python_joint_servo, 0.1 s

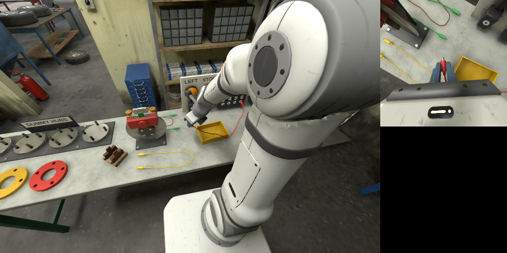R joints 0 2 136 30 27 -62, 457 48 142, 31 23 -92, 59 -81 0, 13. Torso joints 426. Base. Head -10 49. Camera 0 136 654, 65 -12 -75, -18 -98 0
arm.servo_j([0.008, 0.027, 2.370, 0.526, 0.476, -1.080])
arm.gripper.move(0.013)
torso.move(0.426)
base.move(0.000, 0.000, 0.000)
head.move(-0.181, 0.854)

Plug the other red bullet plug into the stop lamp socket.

arm.servo_j([0.098, -0.046, 2.320, 0.405, 0.579, -0.900])
arm.gripper.move(0.000)
